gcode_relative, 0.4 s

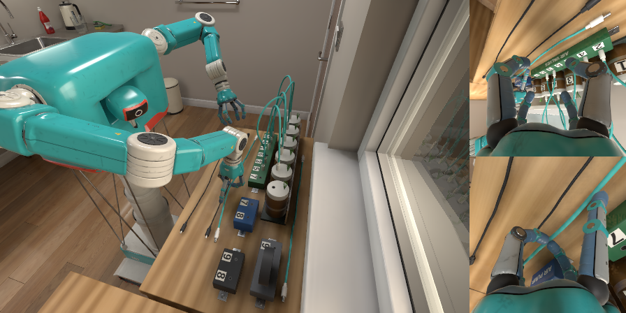R 428 1 33, -9 1 -100, 99 -13 -9, 1, tips 0 -7 112, 81 0 120, 0 8 112, -77 0 121. L 364 266 142, 44 -39 -81, 11 92 -38, 72, tips 0 43 123, 43 0 123, 0 -43 123, -43 0 123. Base. Camera 628 -539 672, -24 72 -66, 96 29 -4

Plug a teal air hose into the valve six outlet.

T1 G91 G1 X-0.1 Y-0.4 Z2.8 A0.0 B0.0 C0.0 S0.0
T1 M100 (ring) 2.5 0.0 1.1
T2 G91 G1 X0.0 Y0.0 Z0.0 A0.0 B0.0 C0.0 S72.8
